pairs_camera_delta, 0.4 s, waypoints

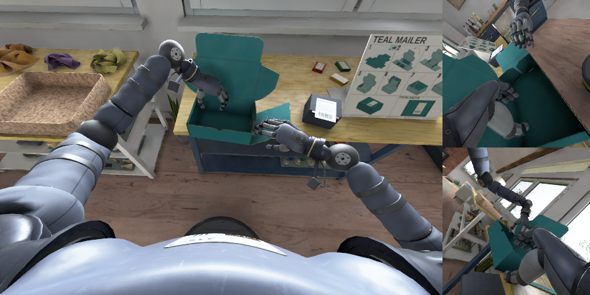R 145 -28 549, -49 0 87, -68 -63 -38, 62, tips 15 8 125, 21 85 125, 4 85 126, -13 86 122, -27 88 109. L -36 -161 625, 3 46 89, -100 -6 6, 60, tips 15 -10 124, 21 -84 125, 4 -84 125, -13 -85 122, -27 -87 109. Base. Head 3 59. Camera 1288, 0 -52 -85

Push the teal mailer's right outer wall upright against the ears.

R: position x=+22 y=+71 z=+22 rotation rx=+4.5 ry=-9.1 rz=+19.4 grip=-1 thumb thumb_x=+0 thumb_y=-1 thumb_z=+0 index index_x=+0 index_y=+0 index_z=+0 middle middle_x=+1 middle_y=-1 middle_z=+0 ring ring_x=+0 ring_y=+0 ring_z=+0 little little_x=+0 little_y=-1 little_z=+0 | L: position x=+0 y=+0 z=+0 rotation rx=+0.1 ry=+0.0 rz=+0.0 grip=+1 thumb thumb_x=-1 thumb_y=-1 thumb_z=+0 index index_x=+0 index_y=+0 index_z=+0 middle middle_x=+0 middle_y=+0 middle_z=+0 ring ring_x=+0 ring_y=+0 ring_z=+0 little little_x=+0 little_y=+0 little_z=+0
